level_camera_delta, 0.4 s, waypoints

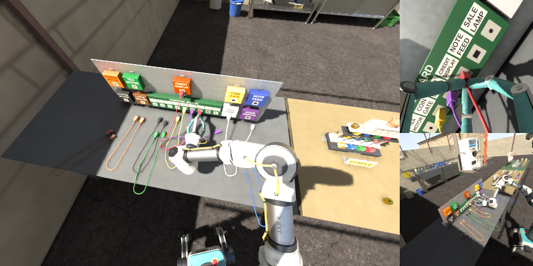R -6 677 457, 17 18 97, -2 98 -17, 2, tips 0 -7 198, 6 4 199, -5 4 199. Base. Camera 753, 0 89 46, 100 0 0

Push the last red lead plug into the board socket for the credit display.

R508501518500501500502t500511496i485491494m516490493 B500500500
